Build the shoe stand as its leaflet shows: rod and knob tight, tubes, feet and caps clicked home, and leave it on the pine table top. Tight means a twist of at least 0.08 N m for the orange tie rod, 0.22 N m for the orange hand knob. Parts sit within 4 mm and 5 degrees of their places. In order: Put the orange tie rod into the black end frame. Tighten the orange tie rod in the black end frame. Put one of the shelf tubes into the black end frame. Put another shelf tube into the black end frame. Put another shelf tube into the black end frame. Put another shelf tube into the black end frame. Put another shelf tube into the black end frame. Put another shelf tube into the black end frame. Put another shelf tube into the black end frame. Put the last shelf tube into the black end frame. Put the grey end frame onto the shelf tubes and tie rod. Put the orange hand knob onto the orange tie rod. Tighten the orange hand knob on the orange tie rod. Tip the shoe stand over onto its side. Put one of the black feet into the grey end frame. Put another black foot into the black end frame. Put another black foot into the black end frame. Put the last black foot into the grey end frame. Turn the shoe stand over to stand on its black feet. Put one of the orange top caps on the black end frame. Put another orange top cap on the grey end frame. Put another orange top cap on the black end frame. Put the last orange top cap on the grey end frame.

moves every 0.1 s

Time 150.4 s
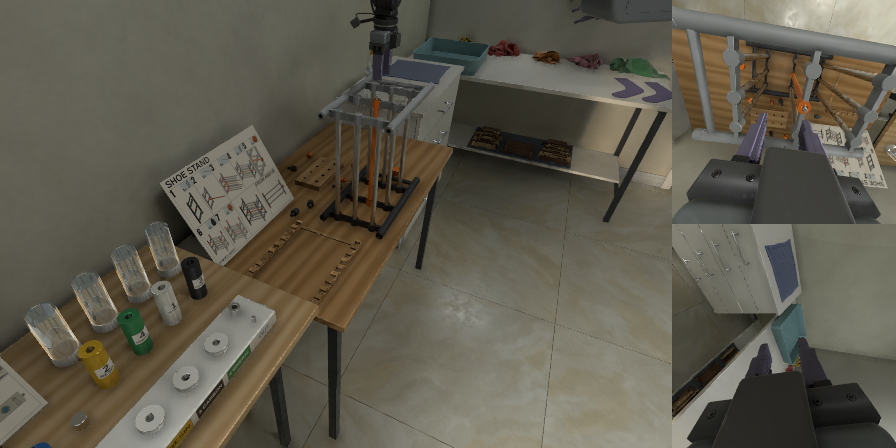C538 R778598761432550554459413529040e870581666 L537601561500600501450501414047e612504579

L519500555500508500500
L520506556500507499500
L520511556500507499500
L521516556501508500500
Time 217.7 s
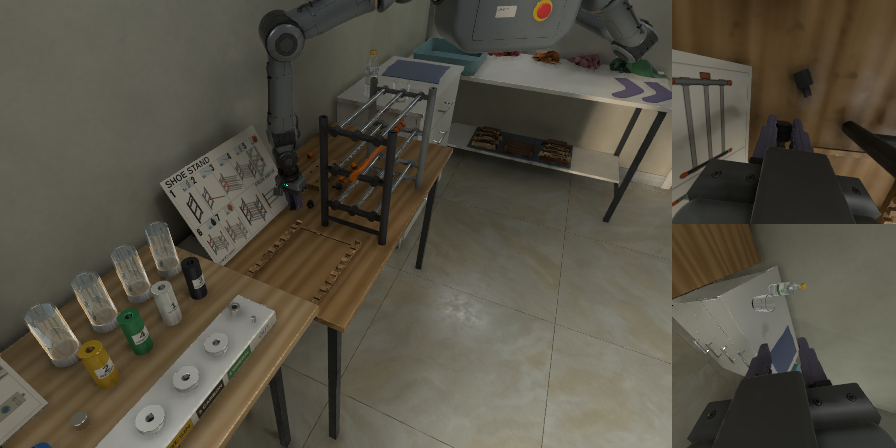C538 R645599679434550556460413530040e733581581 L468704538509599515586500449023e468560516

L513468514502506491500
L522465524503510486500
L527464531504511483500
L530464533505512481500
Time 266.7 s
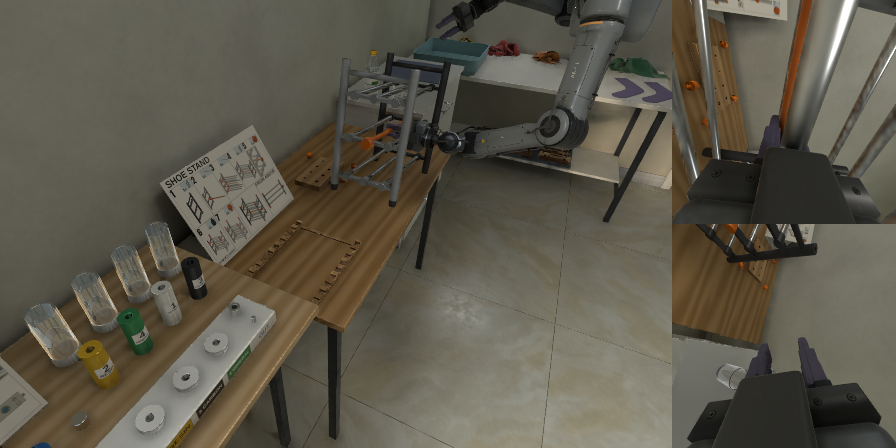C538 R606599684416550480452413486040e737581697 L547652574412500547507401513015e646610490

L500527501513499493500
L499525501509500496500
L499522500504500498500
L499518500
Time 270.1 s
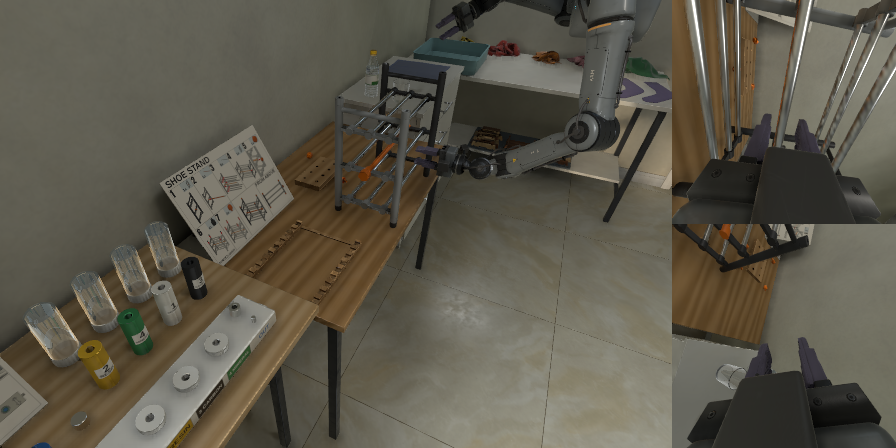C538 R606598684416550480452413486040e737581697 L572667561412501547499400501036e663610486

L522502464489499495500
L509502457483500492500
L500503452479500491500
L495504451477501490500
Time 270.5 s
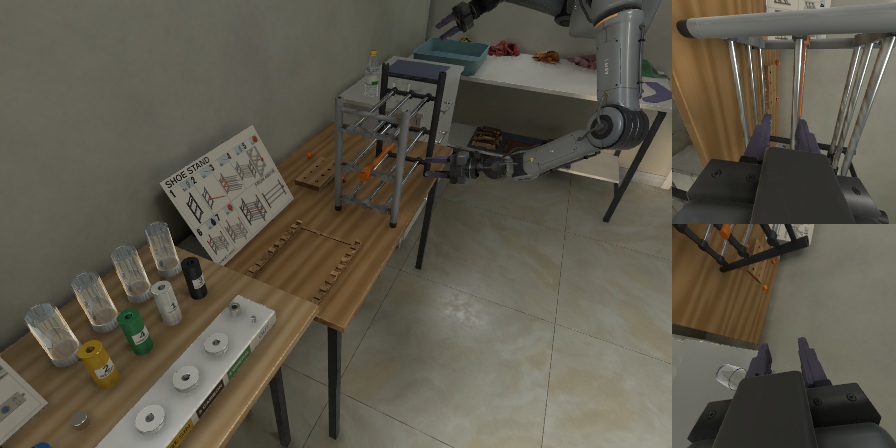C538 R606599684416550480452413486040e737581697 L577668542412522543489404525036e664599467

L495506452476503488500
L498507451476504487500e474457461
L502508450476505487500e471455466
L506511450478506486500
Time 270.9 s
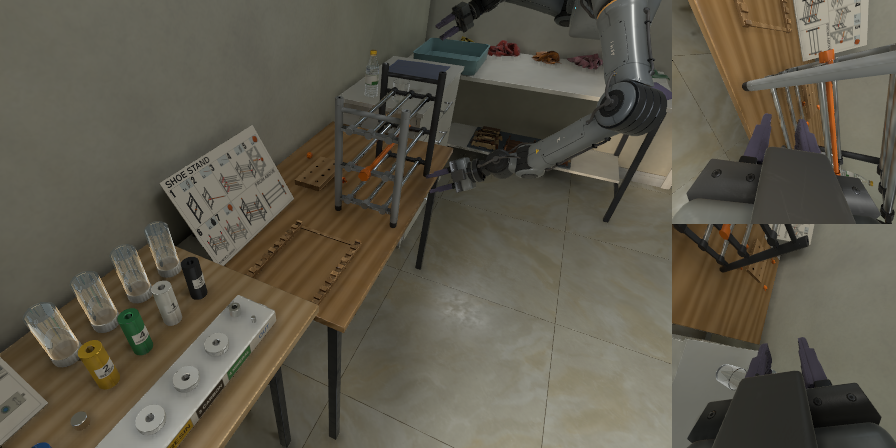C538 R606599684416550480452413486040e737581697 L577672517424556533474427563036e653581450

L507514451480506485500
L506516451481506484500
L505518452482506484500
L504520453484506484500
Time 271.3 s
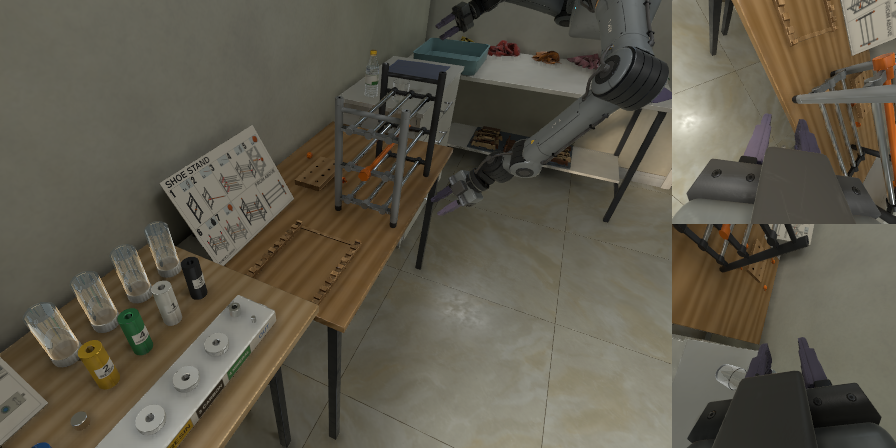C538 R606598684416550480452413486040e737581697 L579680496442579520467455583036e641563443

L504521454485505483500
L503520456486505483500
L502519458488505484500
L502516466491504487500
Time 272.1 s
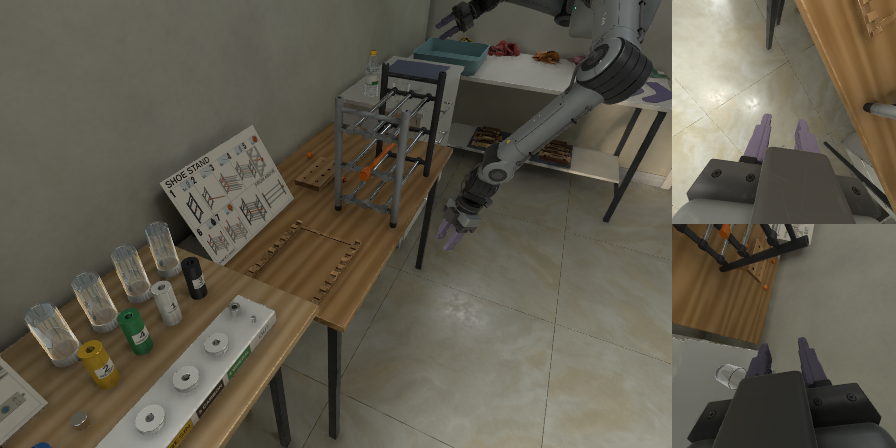C538 R606598684416550480452413486040e737581697 L580691472471596502467488594036e633560445

hold
hold
B500503496
B499508489
B499514481
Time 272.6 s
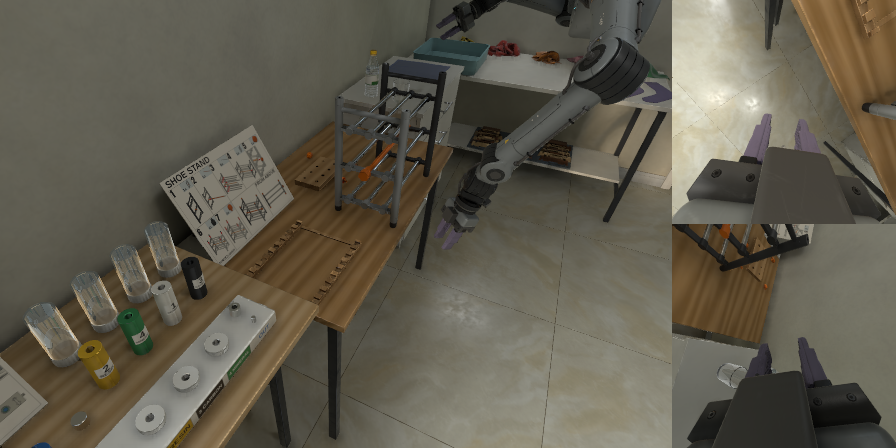C538 R607598684415550482452413486040e739581695 L578691473471596503468488594036e630560444

B499520474
B499526467
B499531460
B499536453
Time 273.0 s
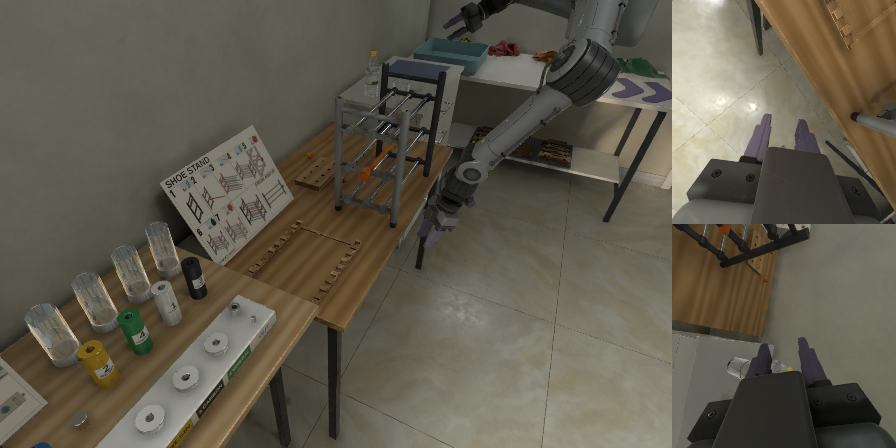C538 R615598682414550490451413491040e746581680 L565691475471596506478488597036e613560442

B499541446
B499545441
B499548436
B499552432
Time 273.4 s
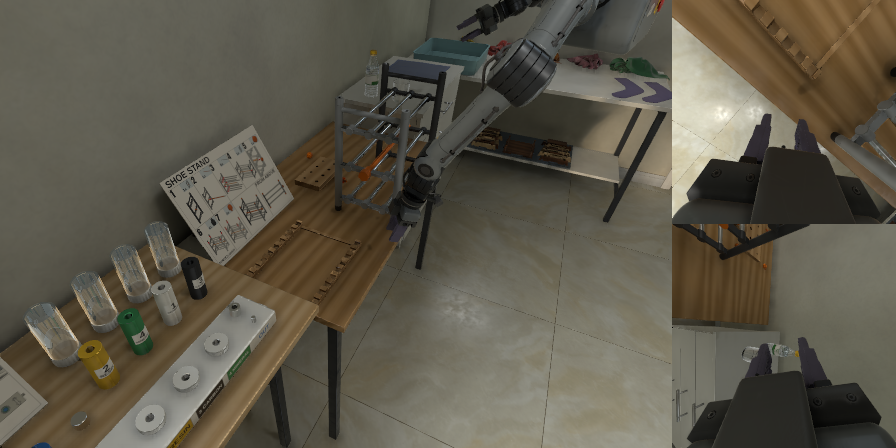C538 R627599678414550506450413500040e756581652 L541691483473596511496488599036e583560441

B499555428
B499557425
B500559422
B500561420
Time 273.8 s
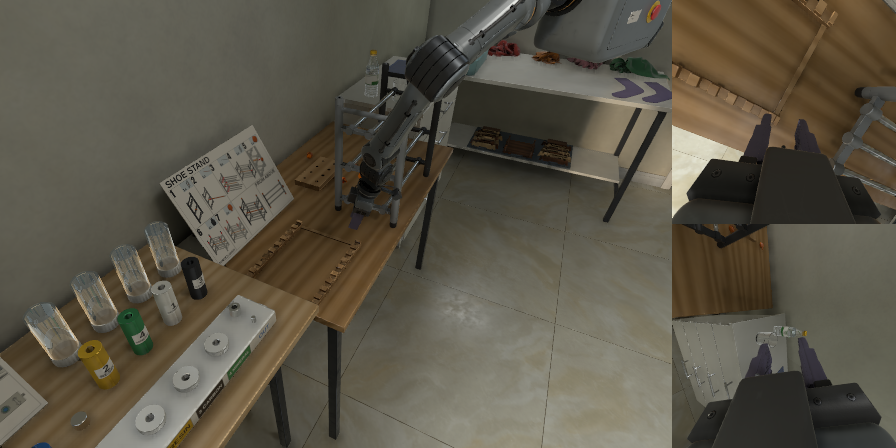C538 R642599669417550526451413512040e762581614 L513691499476596517519488597036e544560449

B500562419
B500562418
B500562419
B500561420
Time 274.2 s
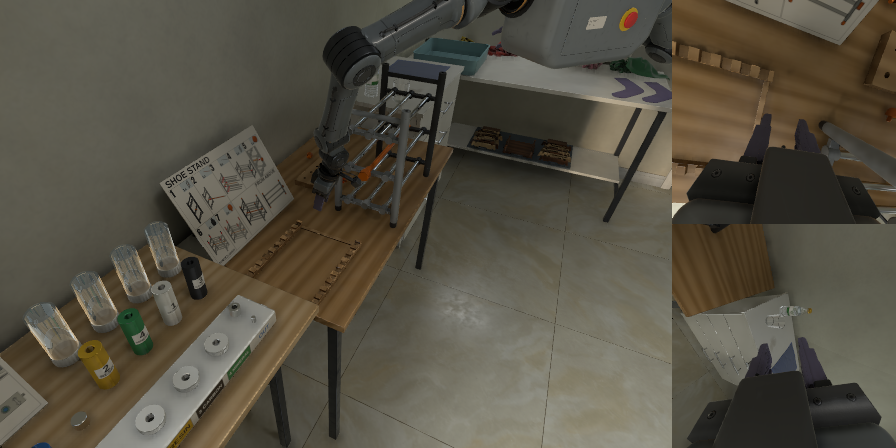C538 R655598656426550546456413524040e757581572 L487691524481596522543488590036e505560467

B500559422
B500557424
B499555428
B499552432
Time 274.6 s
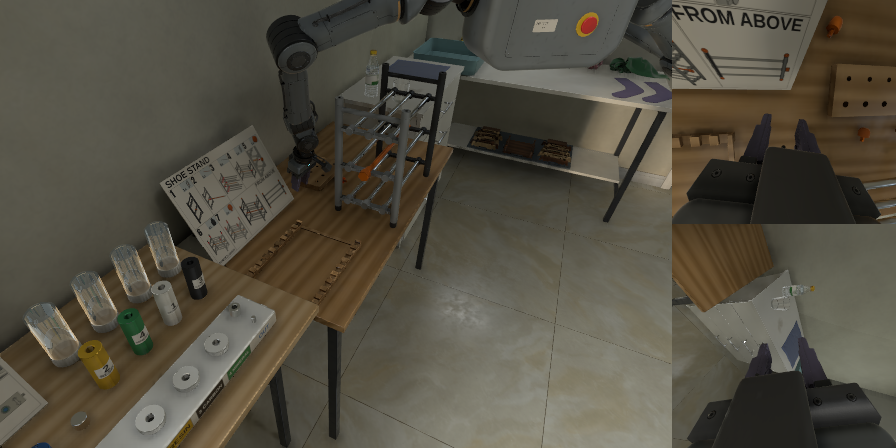C538 R664598641439550562463413533040e744581536 L469691552486596526562488577036e474560493

B499548436
B499544441
B499541447
B499536453
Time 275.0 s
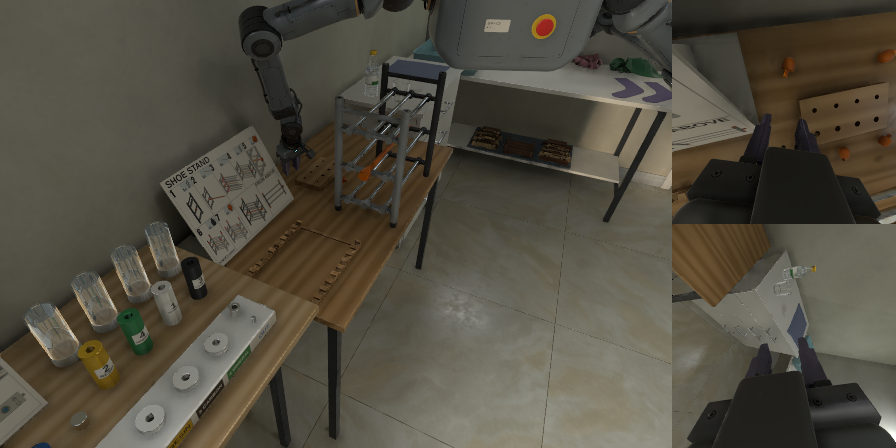C538 R668598628451550572470413540040e727581510 L461691576492596528576488564036e454560517

B499531459
B499525466
B499520474
B499514481
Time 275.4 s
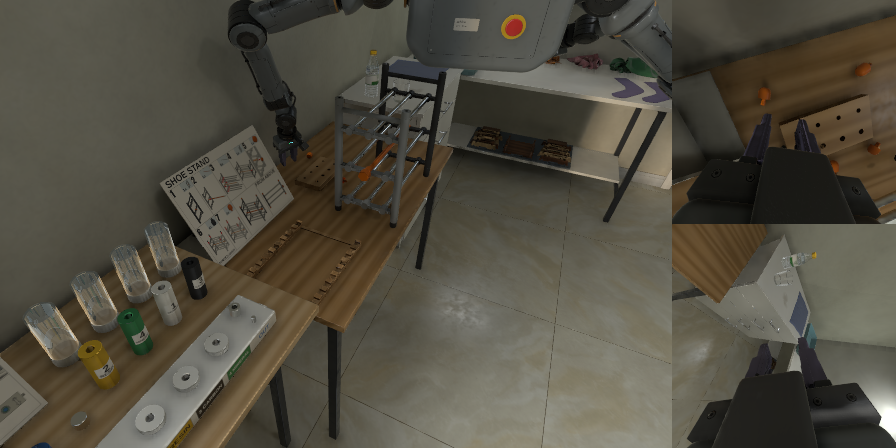C538 R670599620460550577474413543040e716581496 L458691591495596529582488556036e445560534

B499509488
hold
hold
hold
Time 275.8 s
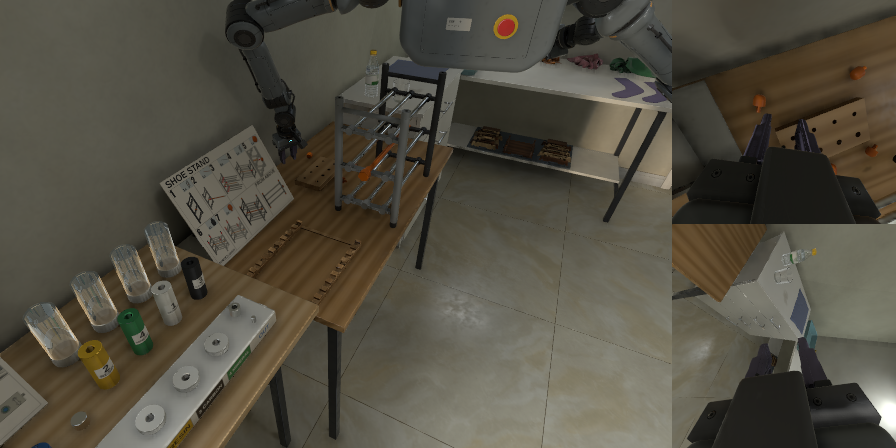C538 R670599618461550577475413543040e713581494 L457691594495596529583488554036e443560537

hold
hold
L491505498497501501500
L482511497493503503500
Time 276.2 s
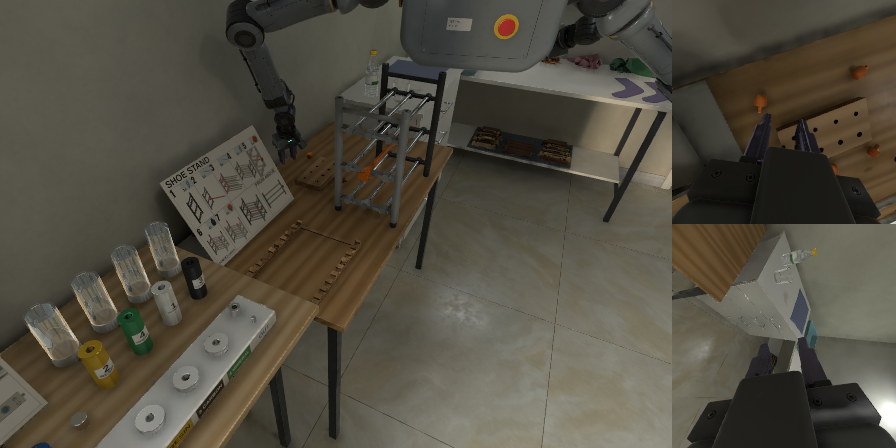C538 R670598618461550577475413543040e713581494 L456692594495596527584489554036e444561537

L478516497491504503500
L478518497491503503500
L486515497493502502500
L494510499
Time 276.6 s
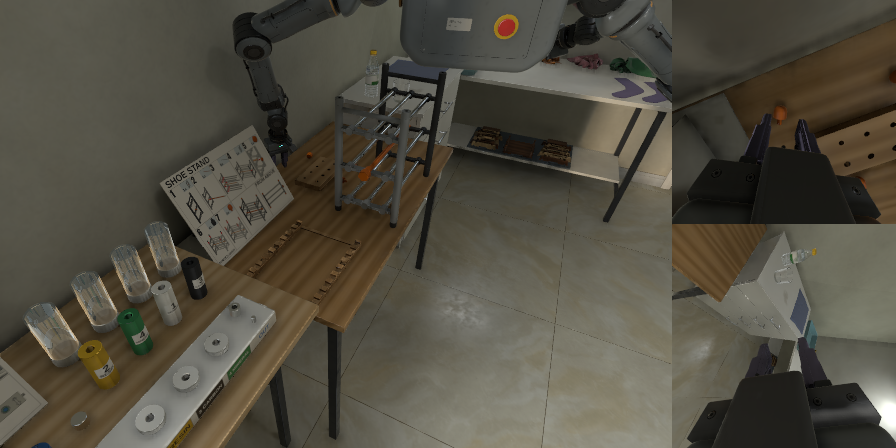C538 R670598618461550577475413543040e713581494 L448699592492598516586499550036e447569538

L498505500499500501500
hold
hold
hold
hold
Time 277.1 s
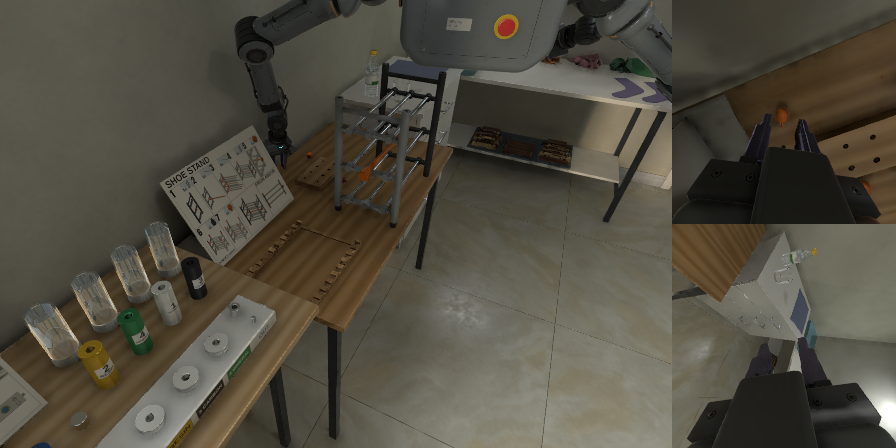C538 R670598618461550577475413543040e713581494 L447700593491598515586500550036e448570538

L498511502500499500500
L496521503500498500500
L498524503
L498520503
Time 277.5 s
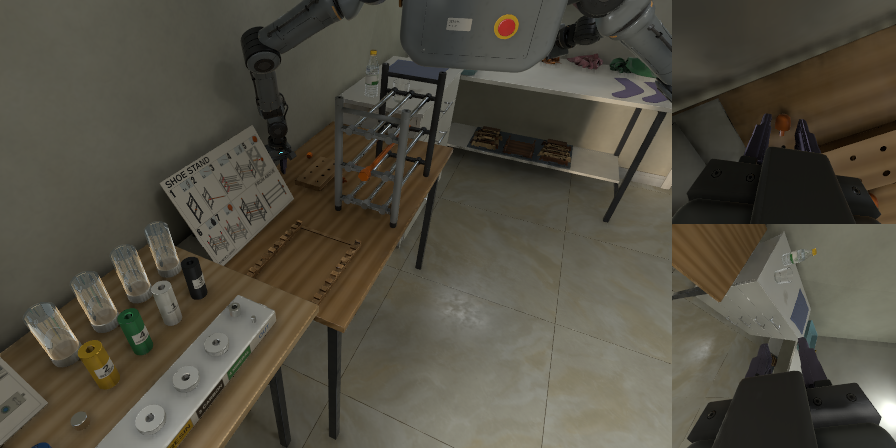C538 R670599618461550577475413543040e713581494 L446708593491599515586500552036e452578539

L499515503
L499509502501500500464
L499505501
hold
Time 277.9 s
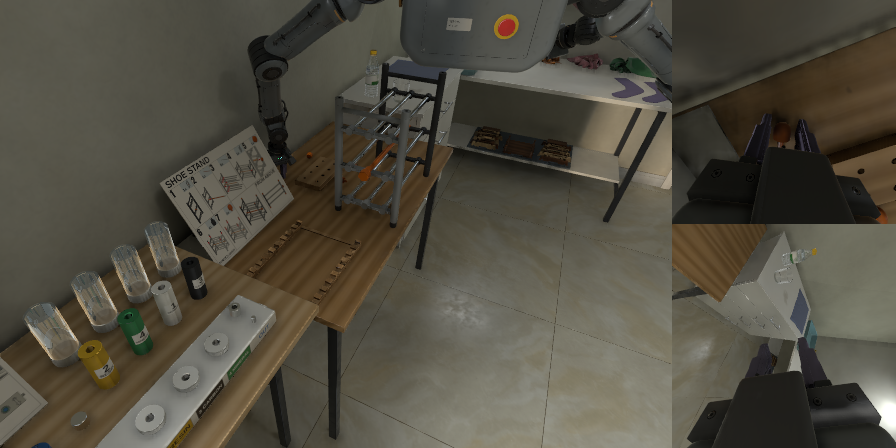C538 R670598618461550577475413543040e713581494 L446712594491598515586500552036e456582540

L500501500
hold
hold
hold
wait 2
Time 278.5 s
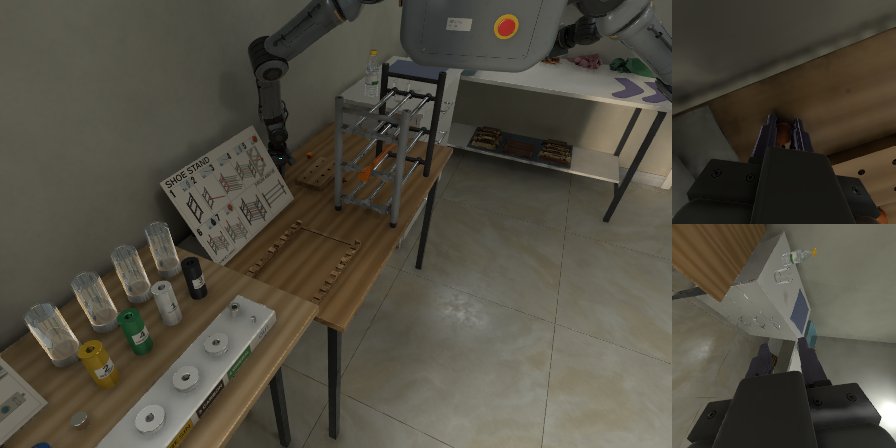C538 R670598618461550577475413543040e713581494 L446712594491598516585499552023e456583540

L500488499
L501475498
L502469499500501499500
L507467500501504497500
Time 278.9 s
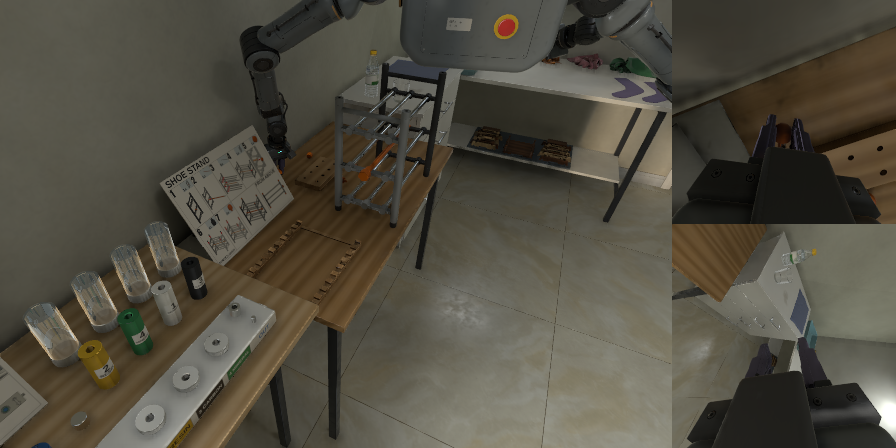C538 R670599618461550577475413543040e713581494 L446703594491598516586499551023e450574538

L519465503503510494500
L531464507506516490500
L539464510508520487500
L542465511510522486500
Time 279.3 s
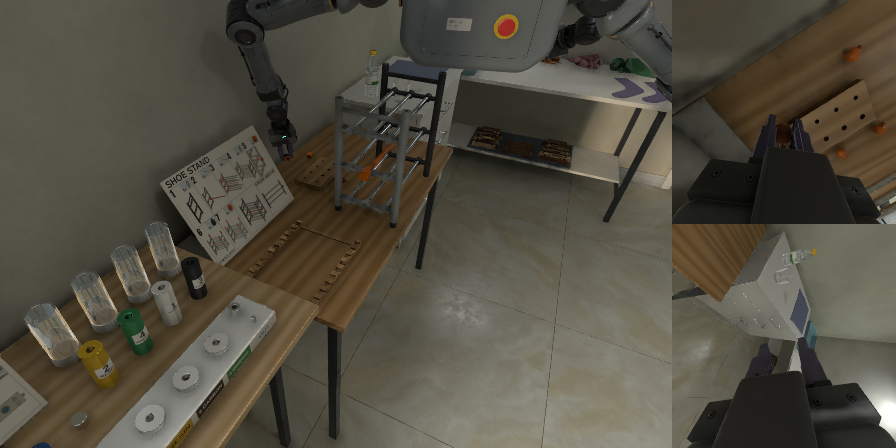C538 R670599618461550577475413543040e713581494 L458688596509597523594484531023e443557539

L543466512512522486500
L543466513513522486500
L543466515515520487500
L543466517516519487500
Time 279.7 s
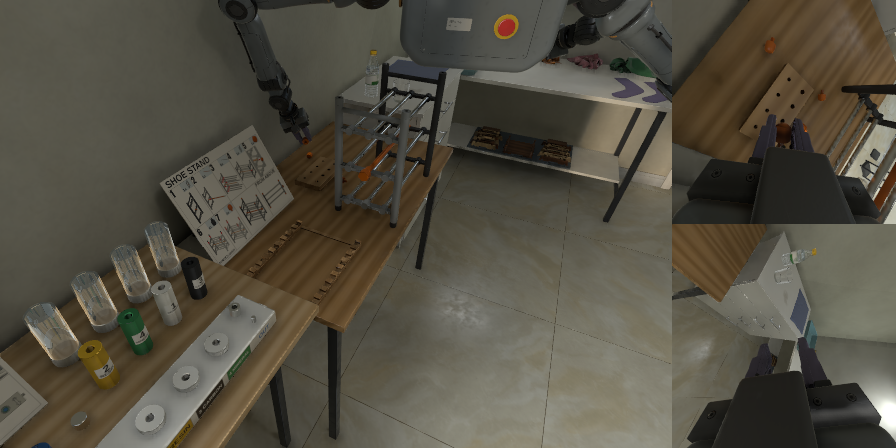C538 R670599618461550577475413543040e713581494 L475674601534588532593464499023e441544544

L543465517516517487500
L542463518516515488500
L541462519516514488500
L541461519517513488500
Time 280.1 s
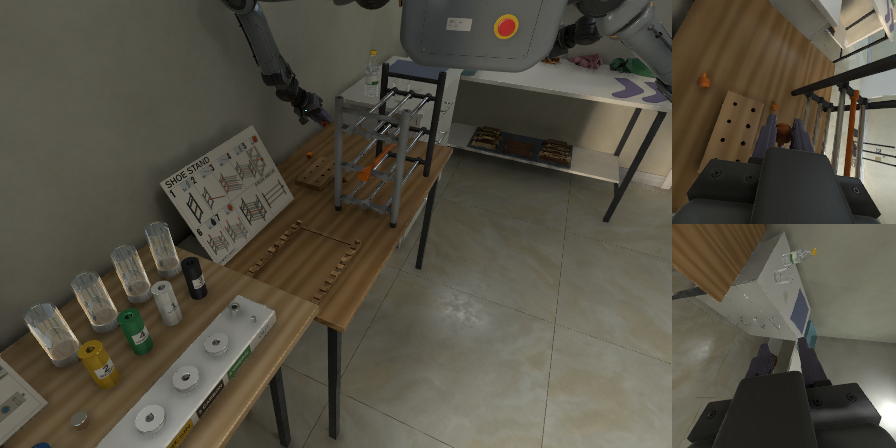C538 R670598618461550577475413543040e713581494 L497656609561568541579451462023e441540547

L540460519517511488500
L540459518517510488500
L539457518518510489500
L539457517519510490500
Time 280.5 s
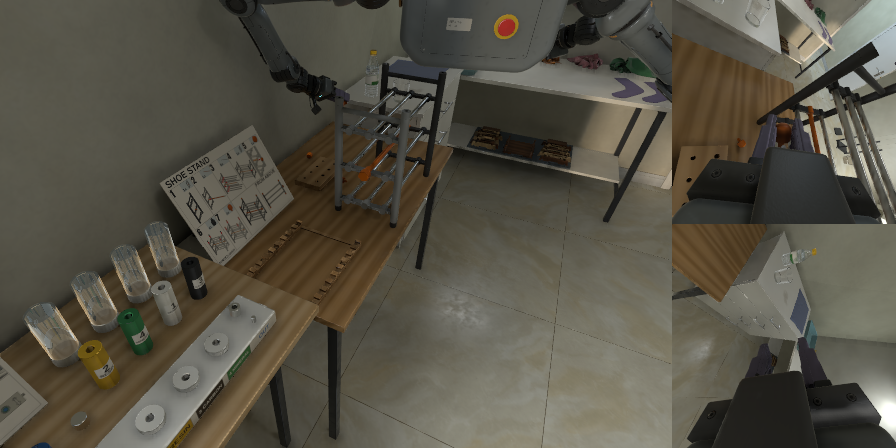C538 R670598618461550577475413543040e713581494 L515637617578544544562452437023e441543546

L538456515520509490500
L537455514521508490500
L536455512522507490500
L536455511523506490500e505525496
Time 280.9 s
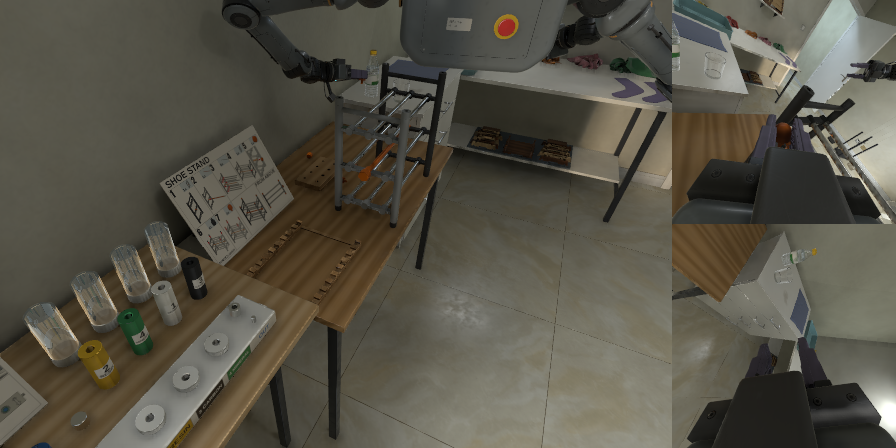C538 R670598618461550577475413543040e713581494 L531618623589517543546468417023e442551543

L536457510524505490500
L535461509523504491500
L529473506520502492500
L521485504516501494500
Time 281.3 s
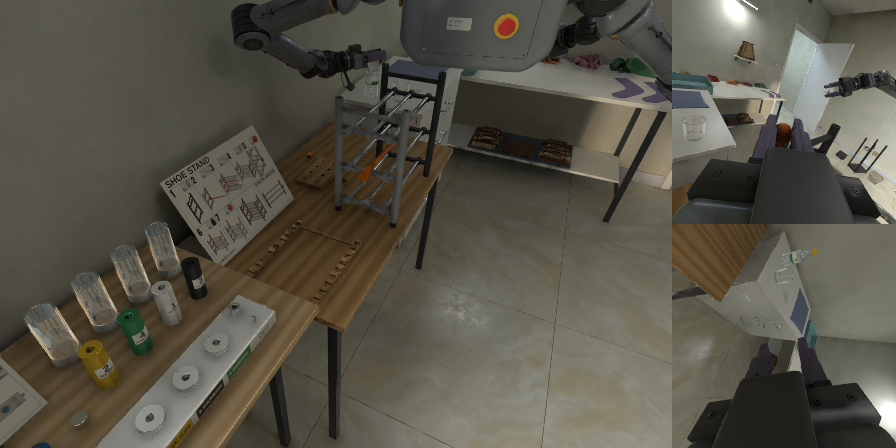C538 R670598619461550577475413543040e713581494 L546601627592490539538493408023e446565543

L513498503510500496500
L506506502504500498500
L501506500
hold
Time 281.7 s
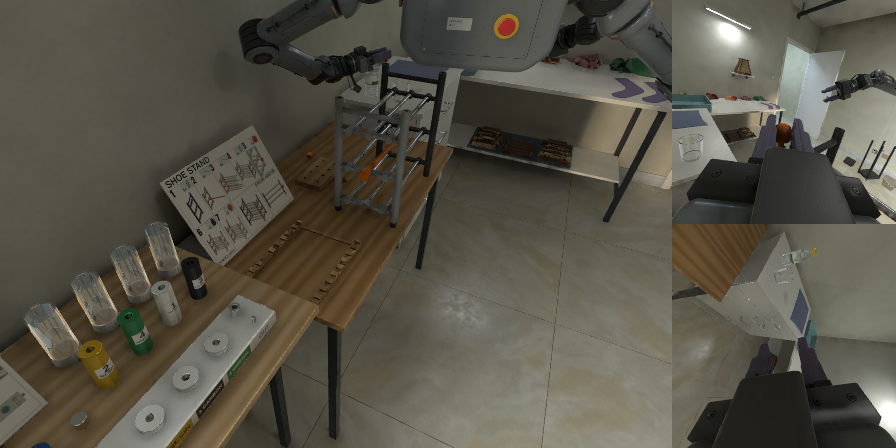C538 R670598618461550577475413543040e713581494 L550601628591482537538500407023e450572543

hold
hold
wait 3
L500502499501500500500
L500505497
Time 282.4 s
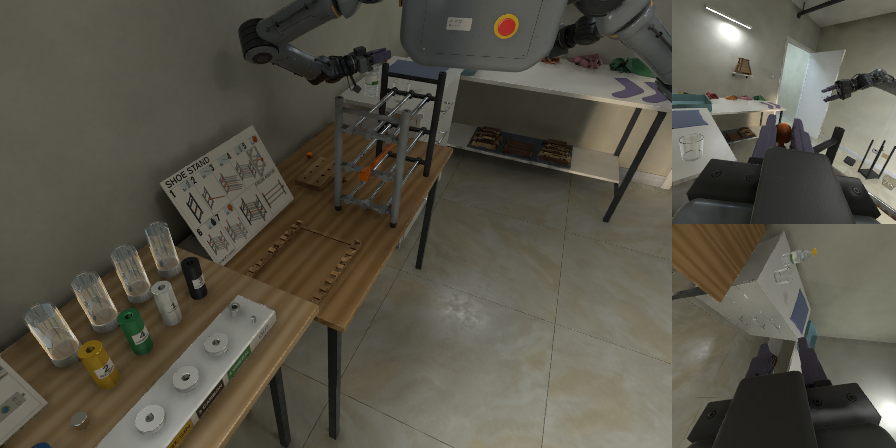C538 R670598618461550577475413543040e713581494 L550602628591483537538500407023e450572543

L501507498501500500500
L501509499
L501512499499500500500
L501513499498500501500
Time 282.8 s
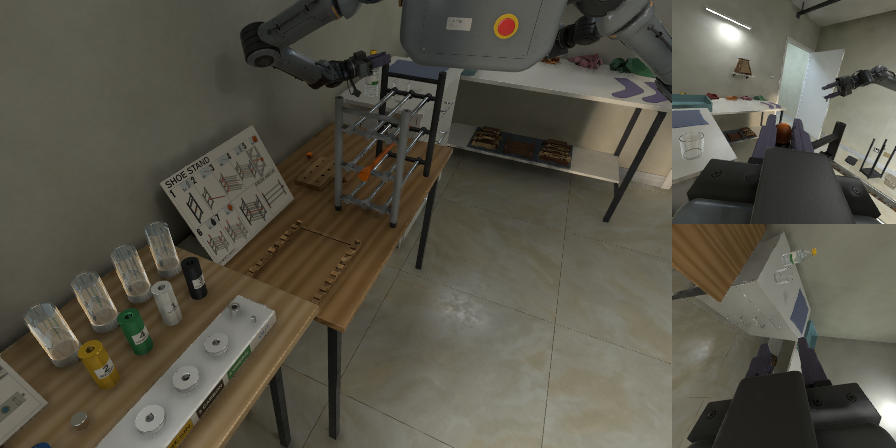C538 R670598619461550577475413543040e713581494 L550605627591482537538501408023e451575542

L500513498497500502500
L500517497496500502500
L500517497496500503500
hold
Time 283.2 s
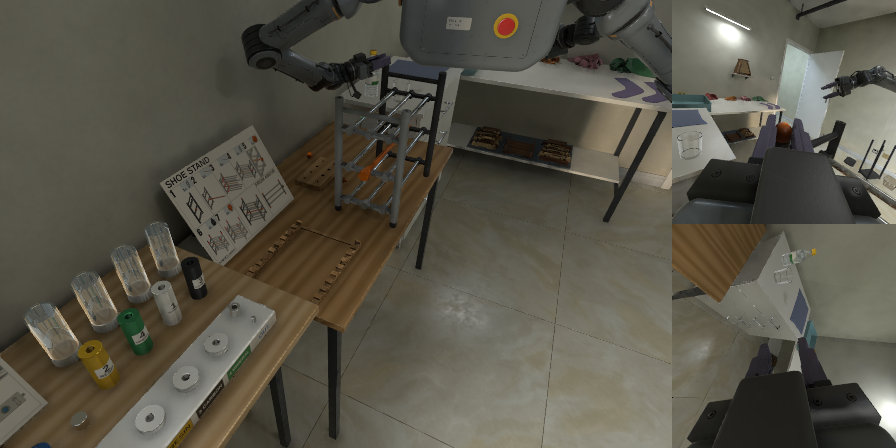C538 R670598619461550578475413543040e713581494 L550607627591481537537500407024e452576542

hold
L500508499498500502500
L500501499500500500514
L500500500
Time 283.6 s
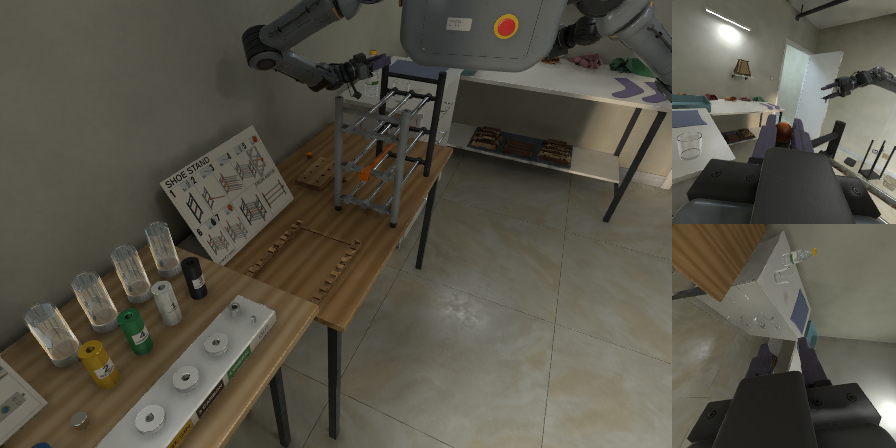C538 R670599618461550577475413543040e713581494 L550607627591480537538500407023e452576542

hold
hold
hold
hold
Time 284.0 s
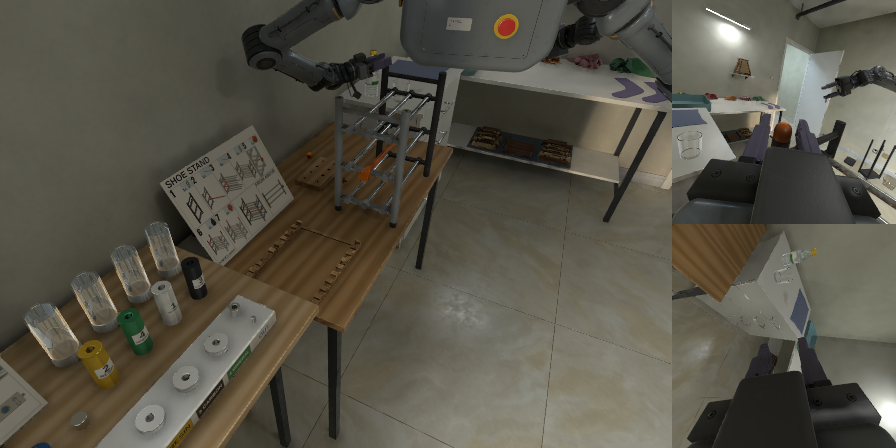C538 R670598618461550577475413543040e713581494 L550607627591481537537500407038e452576542

hold
hold
L494490497
L487481494
L484479494
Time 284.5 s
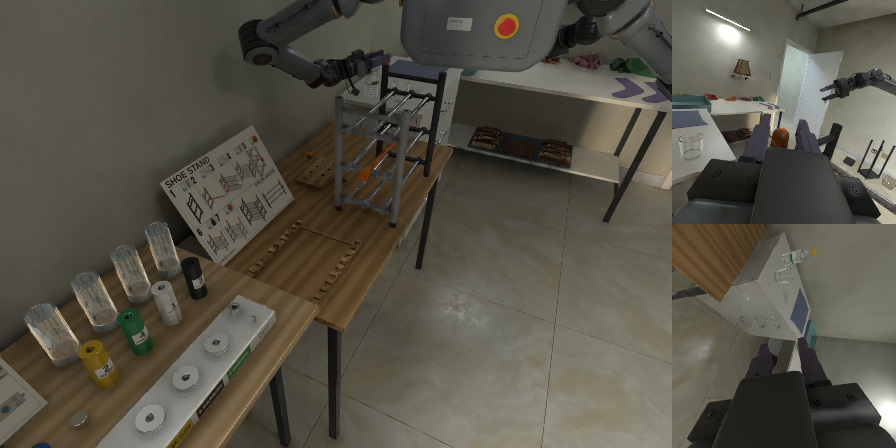C538 R670598618461550577475413543040e713581494 L548604626591481537537500407038e449571541

L485483495502499502500
L484496497506497508500
L480512499510495515500
L476526501515494522500
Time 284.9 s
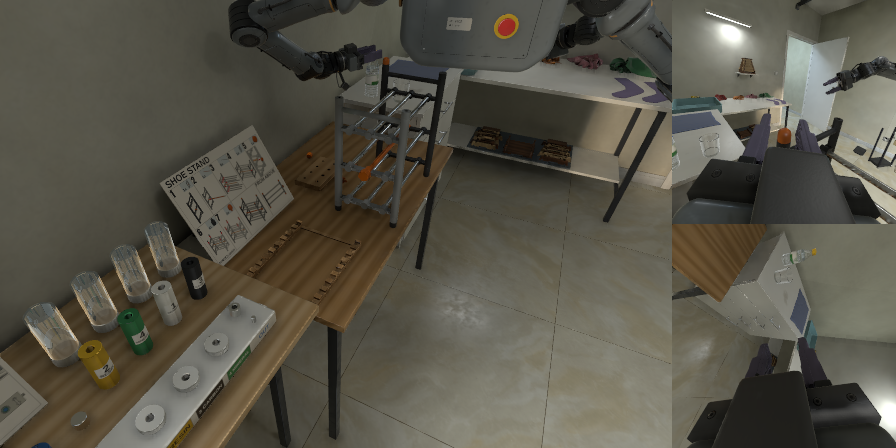C538 R670598618461550577475413543040e713581494 L539601624591490540541513410038e444559542

L472536503518494528500
L471539503519496530500
L470541503519498531500
L470542503518500532500
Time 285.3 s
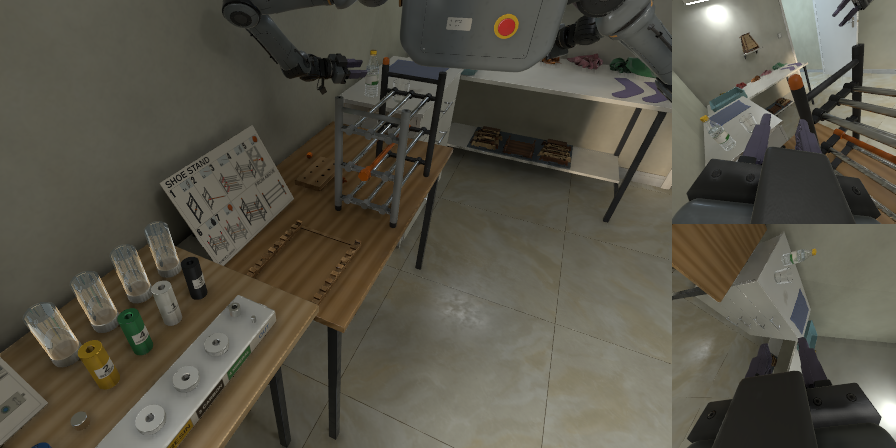C538 R670598618461550577475413543040e713581494 L527617626587517546531555422038e442548545

L469543502517502532500
L468543503517505532500
L469543503516507532500
L469544502514509532500
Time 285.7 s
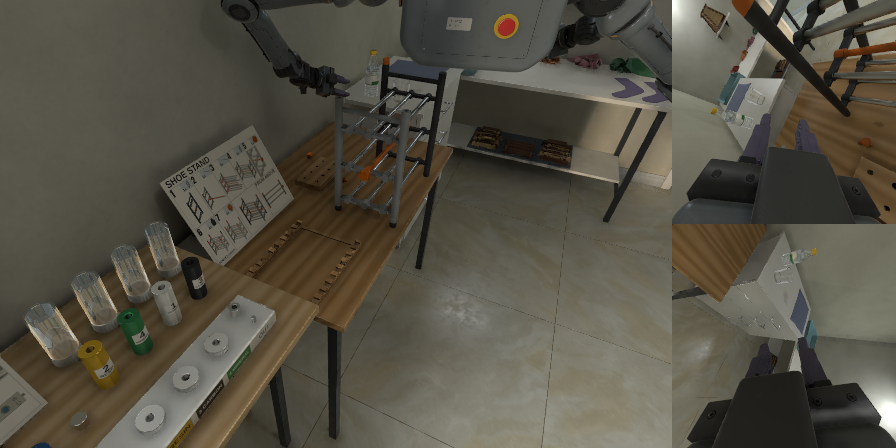C538 R670598618461550577475413543040e713581494 L513637627575544549492580440038e442546546

L468545502513510532500
L468545503512512532500
L469545503511514531500
L470545504510516531500
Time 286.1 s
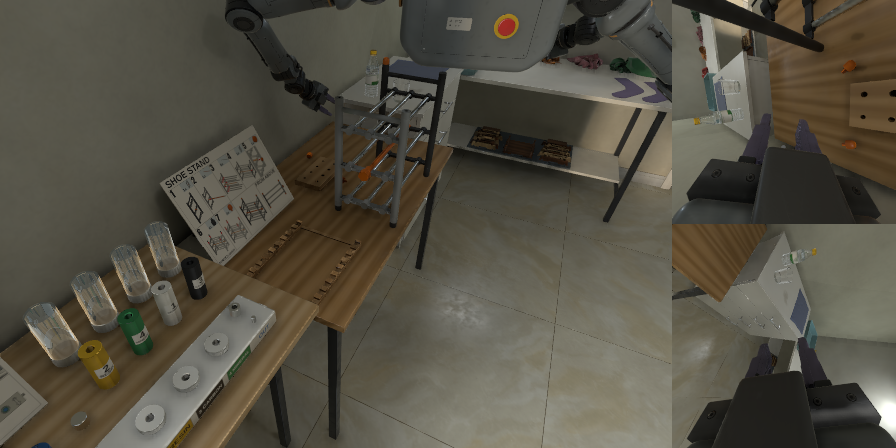C538 R670598618461550577475413543040e713581494 L498657629557567548445574461038e443553546

L470546503508518531500
L472546504506519531500
L472546504504520531500
L473546504502521530500
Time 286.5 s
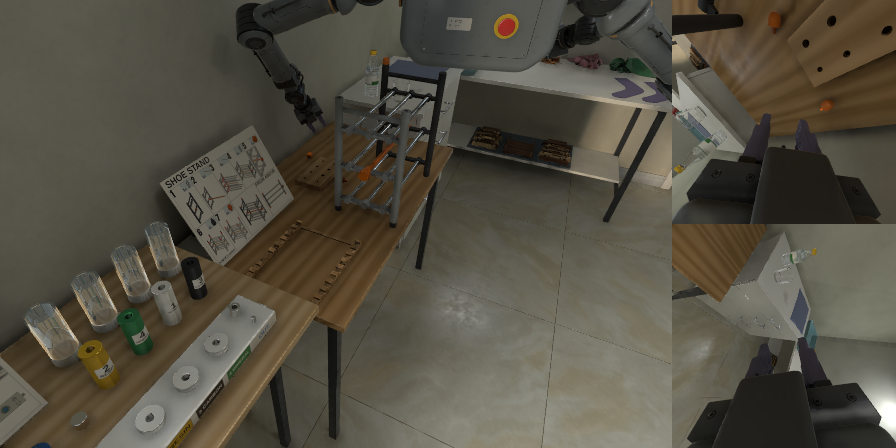C538 R670598618461550577475413543040e713581494 L486677630534584542410542490038e448566549

L474545505501521528500
L477542505499520525500
L481537505498517521500
L488526504498511514500
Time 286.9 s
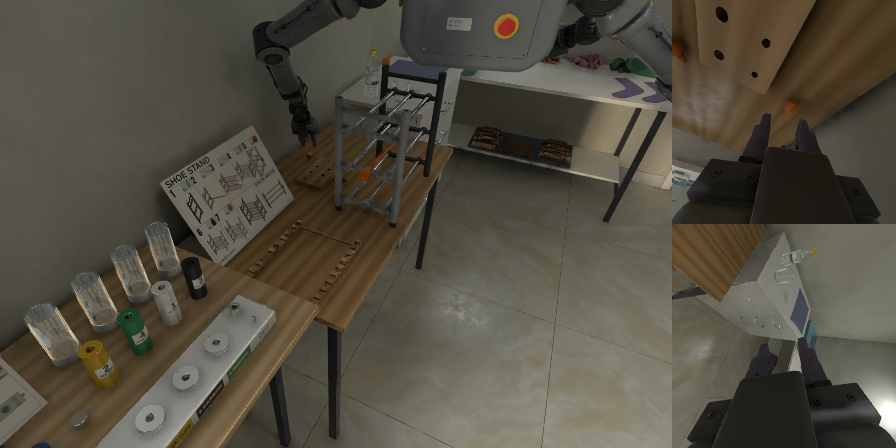C538 R670598618461550578475413543040e713581494 L475696633512593535402506519038e458578556

L495514502499506507500
L498506501
hold
hold
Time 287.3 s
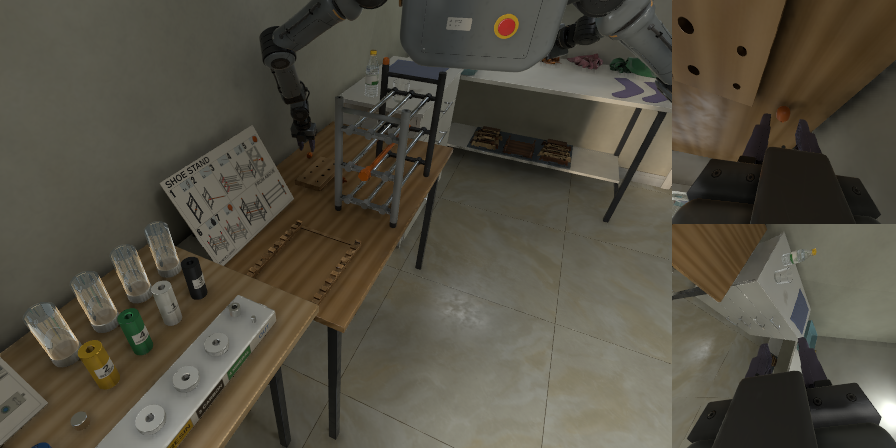C538 R670598618461550577475413543040e713581494 L474700633508594534403500524038e461580558

hold
hold
L501510504500498500500
L501521508500497501500
L503523508
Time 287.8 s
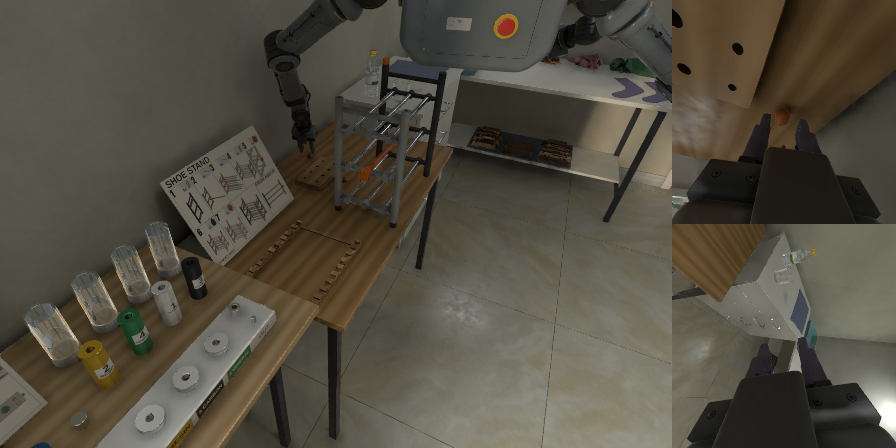C538 R670599618461550577475413543040e713581494 L474705635507594534402500522038e465584560

L502519507500499500500
L500514505
L501509503500500500463
L500505501
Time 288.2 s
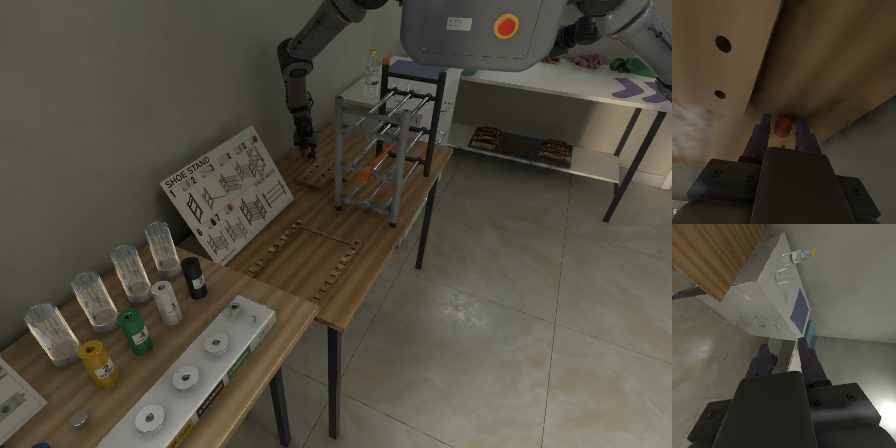C538 R670598618461550577475413543040e713581494 L475711637507594534402500521038e472589564

L499502500
hold
hold
hold
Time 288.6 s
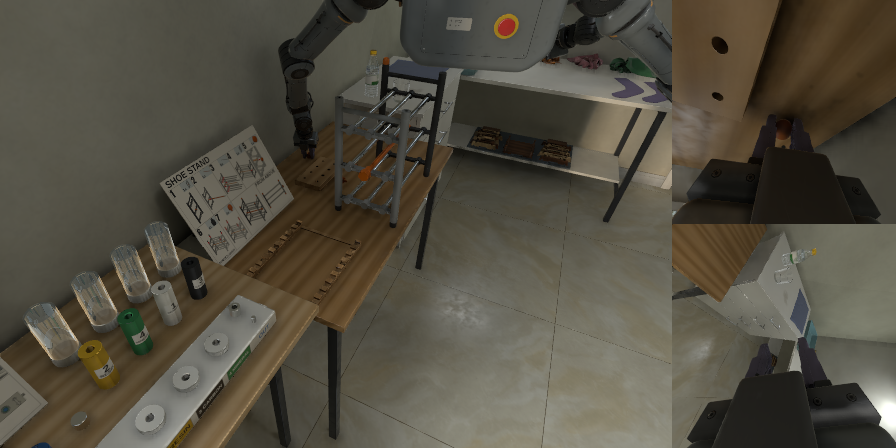C538 R670598618461550577475413543040e713581494 L475712637507594534402500521023e473590564

hold
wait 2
L500489498
L499476496
L497466493500499499500
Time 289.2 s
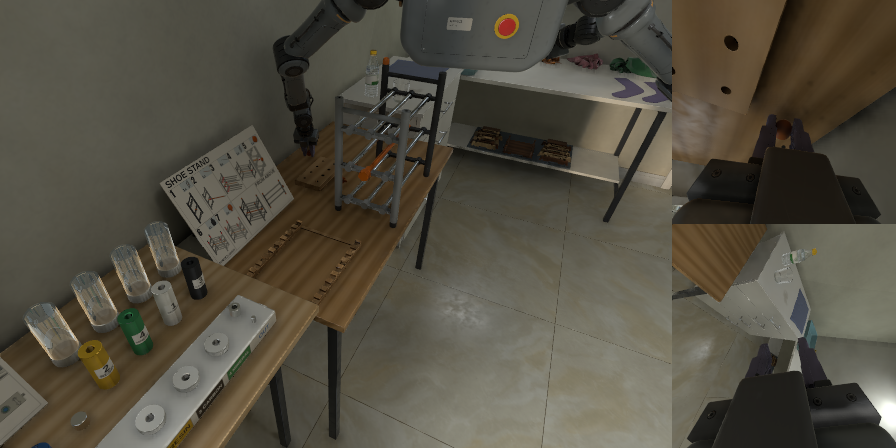C538 R670598618461550577475413543040e713581494 L475707636507594534402499521023e467586562

L499459490499498497500
L501456482499495493500
L502454474498491489500
L503454467496487485500
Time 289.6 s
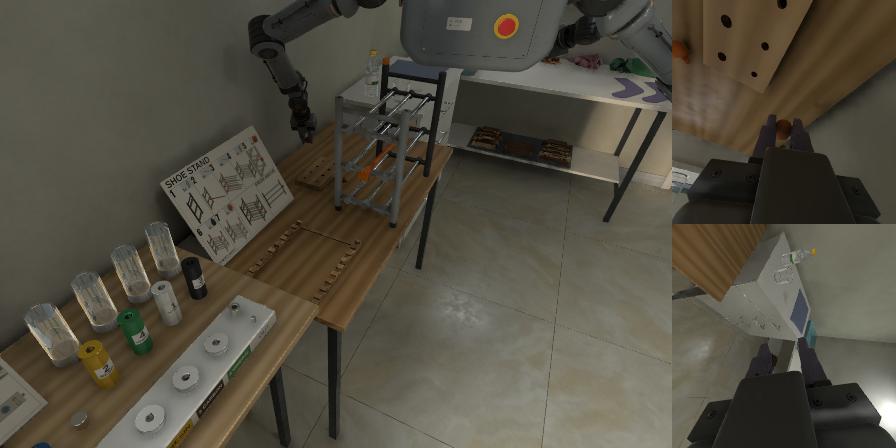C538 R670598618461550577475413543040e713581494 L475687629513594533401509512023e452570553

L506455465495485481500
L508457463494483479500
L509458462492482478500
L511458463490483478500
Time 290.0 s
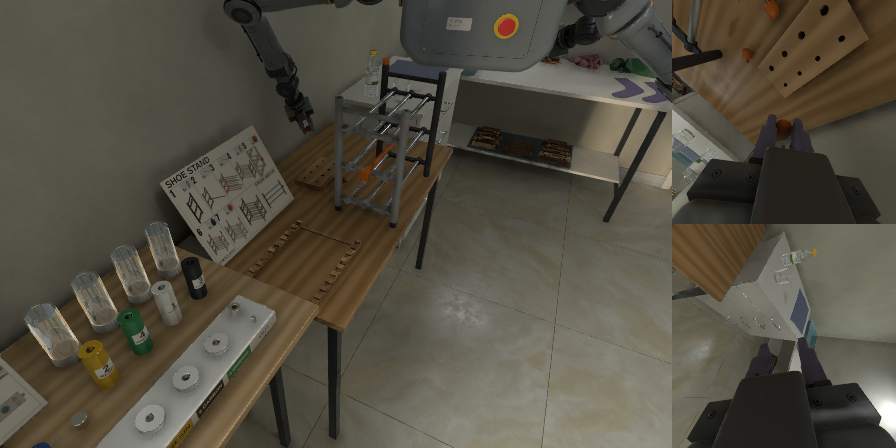C538 R670599618461550577475413543040e713581494 L478668612532590530408537486023e442544548

L513458464489483478500
L515457465488483478500
L517455466486484478500
L518454468485484478500
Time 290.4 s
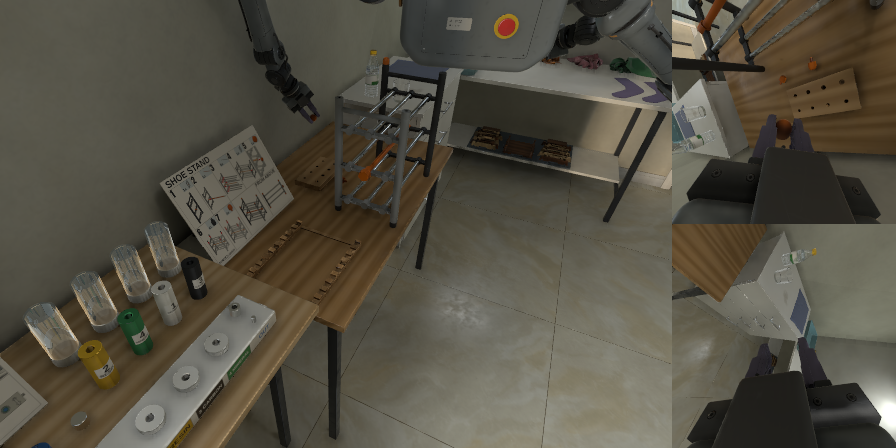C538 R670599618461550577475413543040e713581494 L484649597552582524431557455023e443520551

L520454469484484478500
L520455468482486479500
L520456466481487479500
L520458464480487480500
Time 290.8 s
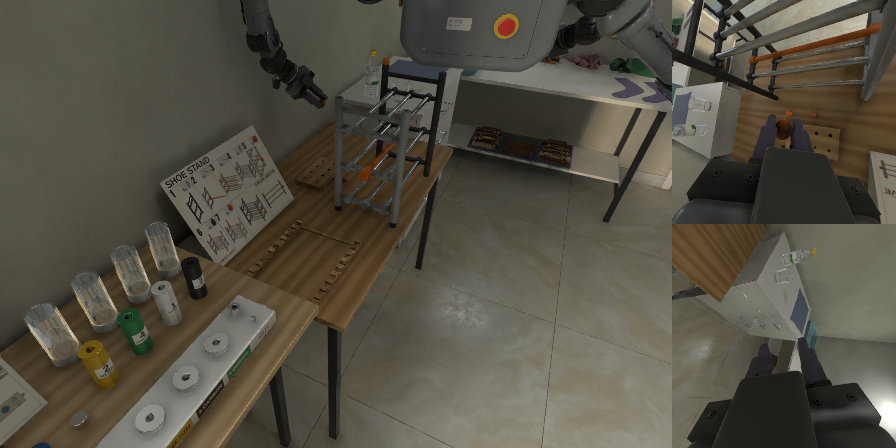C538 R670598619461550577475413543040e713581494 L493629582571568518463558427023e446505549

L519459462478488480500
L517461459477489481500
L516464456476490482500
L514469456476491483500
